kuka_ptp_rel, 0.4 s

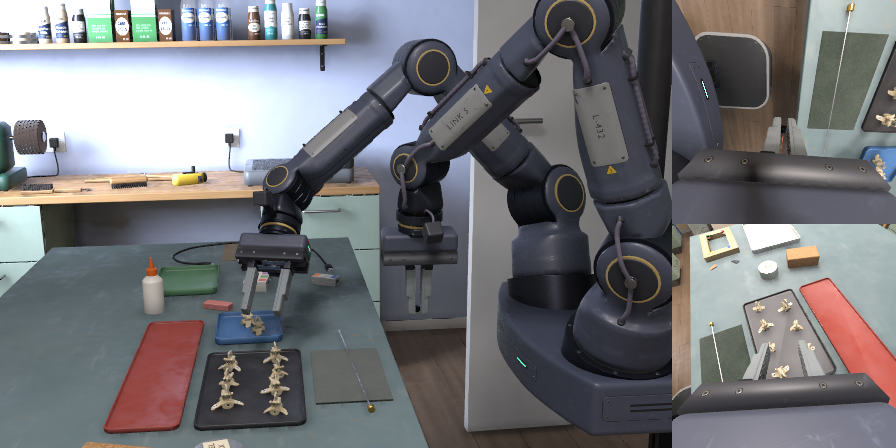R joints -26 50 -24 85 62 47 73, 580 32 100, 20 70 -68, 96 -28 0, 40. L joints -37 25 -5 118 -16 47 -48, 340 41 97, 0 -6 -100, 100 -3 0, 9. Torso joints 457. Base. Camera 535 1173 499, -6 -97 -23, -100 7 -2

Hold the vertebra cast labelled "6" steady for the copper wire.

R: PTP_REL {A1 0.37, A2 8.09, A3 2.55, A4 -13.42, A5 -7.02, A6 12.46, A7 -0.72}
L: GRIP(0.1)
